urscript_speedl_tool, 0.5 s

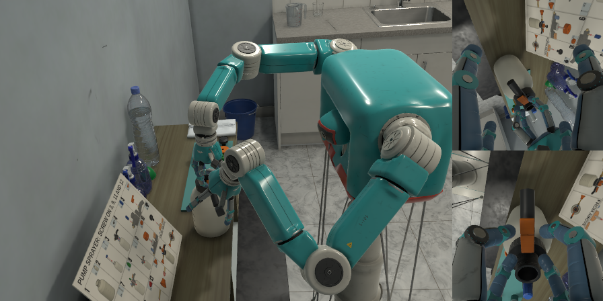R -105 743 1038, -1 100 0, -87 -1 48, 43, tips 0 -28 123, 28 0 123, 0 28 123, -28 0 123. L -87 692 883, -41 81 42, -79 -8 -61, 126, tips 0 72 123, 72 0 124, 0 -73 124, -73 0 123. Base. Camera 981, -4 53 85, 100 8 0

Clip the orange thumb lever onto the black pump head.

speedl(in_tool([-0.005, 0.006, -0.002, 0.00, 0.00, 0.00]), a=5) # right
rq_move(192) # right
set_thumb([0.000, 0.013, 0.000]) # right
set_index([-0.015, 0.000, 0.000]) # right
set_middle([0.000, -0.014, 0.000]) # right
set_ring([0.014, 0.000, 0.000]) # right
speedl(in_tool([0.000, 0.000, 0.000, 0.00, 0.00, 0.00]), a=5) # left
rq_move(0) # left
set_thumb([0.000, 0.000, 0.000]) # left
set_index([0.000, 0.000, 0.000]) # left
set_middle([0.000, 0.000, 0.000]) # left
set_ring([0.000, 0.000, 0.000]) # left
set_base([0.000, 0.000, 0.000])
